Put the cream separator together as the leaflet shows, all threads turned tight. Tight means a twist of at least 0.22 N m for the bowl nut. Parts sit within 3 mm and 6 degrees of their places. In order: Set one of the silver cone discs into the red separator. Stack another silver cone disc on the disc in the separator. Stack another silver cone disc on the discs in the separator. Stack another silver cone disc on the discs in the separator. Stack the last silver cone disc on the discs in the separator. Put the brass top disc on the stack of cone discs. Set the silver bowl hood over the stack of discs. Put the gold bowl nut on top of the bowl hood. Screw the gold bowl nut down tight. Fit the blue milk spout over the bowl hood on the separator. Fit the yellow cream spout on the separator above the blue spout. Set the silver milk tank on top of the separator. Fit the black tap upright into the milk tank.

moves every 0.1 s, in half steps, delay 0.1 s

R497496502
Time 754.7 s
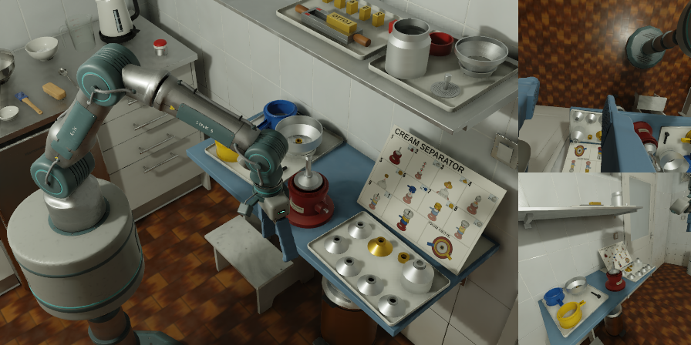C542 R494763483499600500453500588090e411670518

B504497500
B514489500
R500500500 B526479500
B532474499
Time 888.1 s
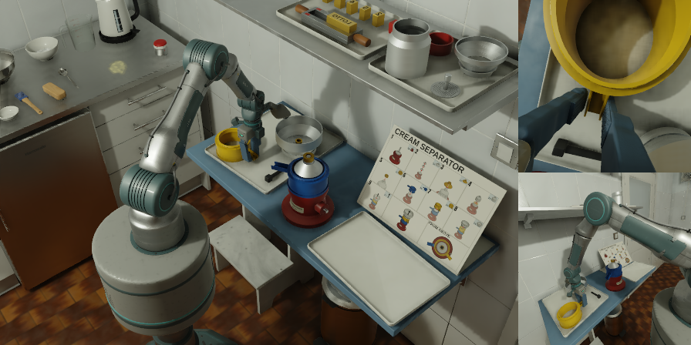C542 R478859671500600500567500575025e450722616

hold
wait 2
R501478497
R501454495500502500500
R504428479501506502500
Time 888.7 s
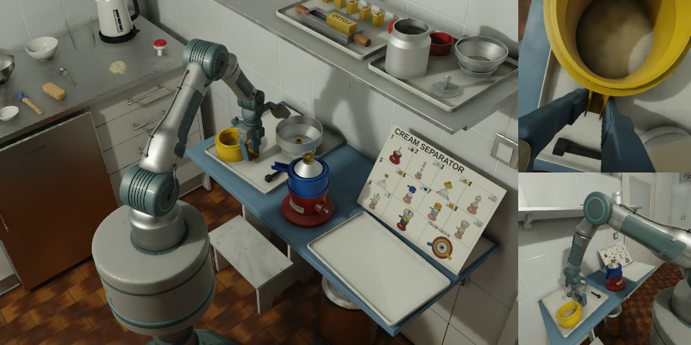C542 R479858671500600500567500575025e450721615

R509414460503510501500
R517416439503514501500
R522430422500520500500
R525440416500524500500
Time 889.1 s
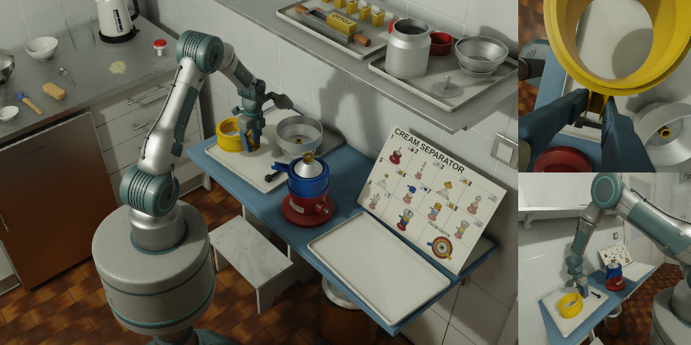C542 R481841663501600501572499570025e448708605

R526440415502524499500
R529440416500522500500
R534440415500520500500
R537442418500518500500
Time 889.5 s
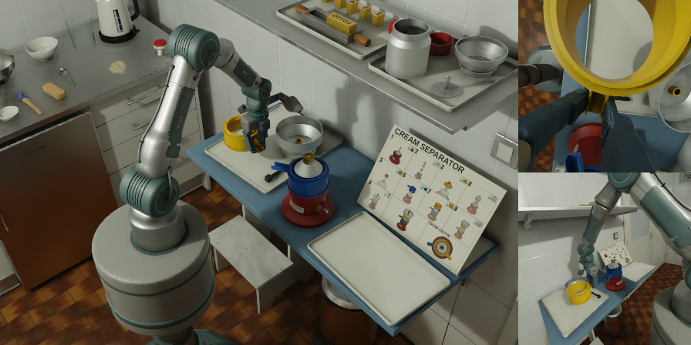C542 R486829644501600502583498556025e447696589

R540442418500516500500
R544442421499514498500
R549440422498512497500
R553442425496510498500
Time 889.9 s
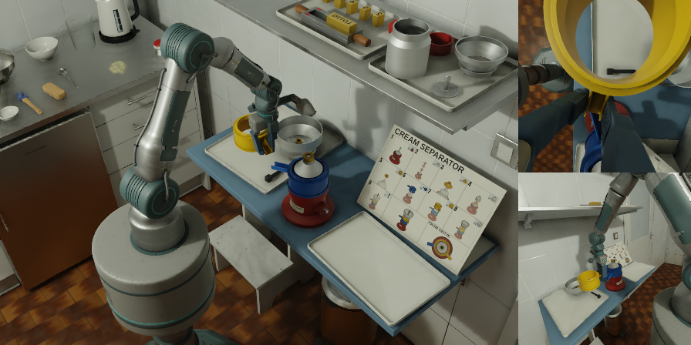C542 R495816627502600503589497545025e444689575

R555442428497508499500
R558442429497506499500
R560444428496506498500
R562448429496506498500
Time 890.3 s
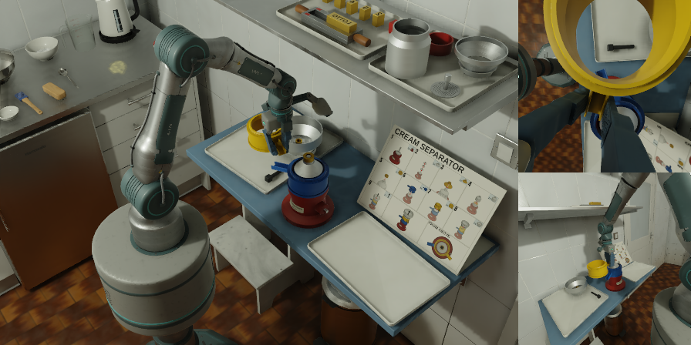C542 R507804611503600501592497539025e443685564

R564454428496504500500
R570464426498504501500
R573474427498506501500
R570490433500506500500
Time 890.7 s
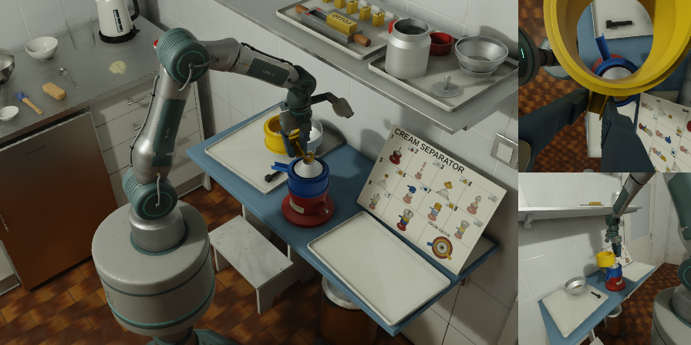C542 R521795595503600499593498536025e445684558

R564506444501504502500
R547514461503502501500
R528514477503502501500
R508506490
